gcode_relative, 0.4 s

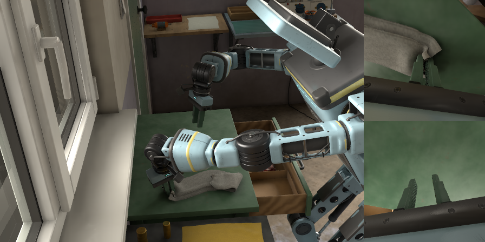R 498 -263 213, 16 6 -98, 33 -94 0, 31. L 639 32 122, -13 -19 -97, 93 31 -19, 6. Base. Camera 683 1229 1058, -7 -87 -49, -99 11 -6

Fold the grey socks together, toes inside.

T2 G91 G1 X-2.7 Y-1.4 Z11.4 A0.8 B-2.4 C-1.1 S7.5
